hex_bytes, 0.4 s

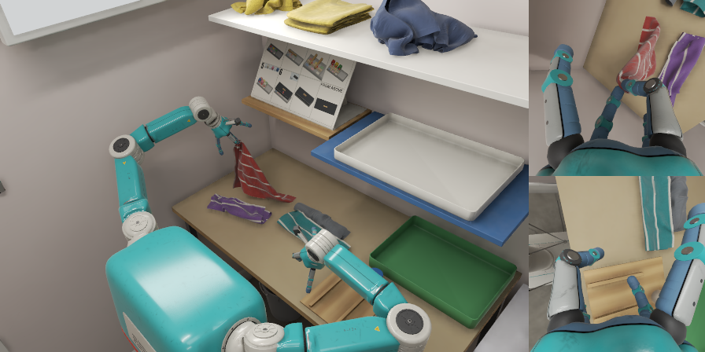R 58 1015 924, -12 83 54, 98 19 -8, 50, tips 0 -32 123, 96 0 108, 0 32 123, -93 0 111. L -185 863 1426, 45 82 34, 46 11 -88, 0, tips 0 18 122, 75 0 122, 0 5 122, -75 0 122. Base. Camera 1153, -5 59 80, 100 8 0

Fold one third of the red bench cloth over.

80180378C8CC8F371898F80080080080080080080080080080080080099588354A7928B568BFFF800800800800800800800800800800800800800800800
